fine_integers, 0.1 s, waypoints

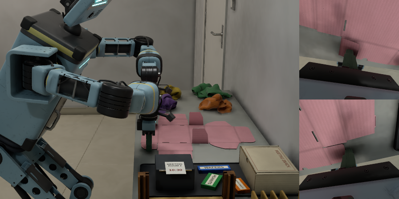R 440 -132 12, -1 0 -100, 4 -100 0, 0. L 426 108 35, 0 0 -100, 5 -100 0, 0. Base. Camera 553 -1576 662, -7 95 -30, 100 7 0
44003,-13166,1232,31373,692,-124,0,42570,10816,3545,31396,749,75,0,0,0,0

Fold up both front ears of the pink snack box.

44000,-13160,1228,31424,687,-91,28,42601,10520,2542,31419,780,67,16,0,-22,-9
